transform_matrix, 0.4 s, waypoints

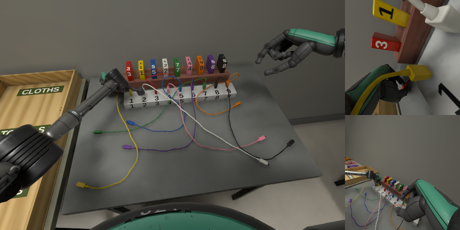R 418 -308 294, 4 58 -81, 91 32 27, 13, tips 15 27 124, 15 67 125, 6 44 74, -10 40 66, -21 39 60. L 652 205 15, 6 57 -82, -100 9 0, 0, tips 15 -38 124, 16 -58 126, 7 -43 71, -10 -40 62, -21 -39 56. Base. Head -8 52. Camera 93 -11 575, 57 -9 -82, -14 -99 1
right matrix: -0.420 0.907 0.036 0.418 0.748 0.324 0.579 -0.308 0.513 0.270 -0.815 0.294; gripper: 0.013; thumb: 0.015 0.027 0.124; index: 0.015 0.067 0.125; middle: 0.006 0.044 0.074; ring: -0.010 0.040 0.066; little: -0.021 0.039 0.060
left matrix: -0.071 -0.996 0.056 0.652 -0.815 0.090 0.573 0.205 -0.576 -0.005 -0.818 0.015; gripper: 0.000; thumb: 0.015 -0.038 0.124; index: 0.016 -0.058 0.126; middle: 0.007 -0.043 0.071; ring: -0.010 -0.040 0.062; little: -0.021 -0.039 0.056
base: 0.000 0.000 0.000
head: -0.140 0.907

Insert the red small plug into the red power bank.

right matrix: -0.419 0.907 0.036 0.419 0.750 0.323 0.578 -0.307 0.512 0.269 -0.816 0.294; thumb: 0.016 0.028 0.124; middle: 0.006 0.043 0.074
left matrix: -0.063 -0.997 0.039 0.651 -0.821 0.074 0.567 0.206 -0.568 0.004 -0.823 0.034; thumb: 0.016 -0.043 0.123; index: 0.017 -0.049 0.124; middle: 0.007 -0.044 0.066; ring: -0.010 -0.041 0.059; little: -0.021 -0.039 0.054
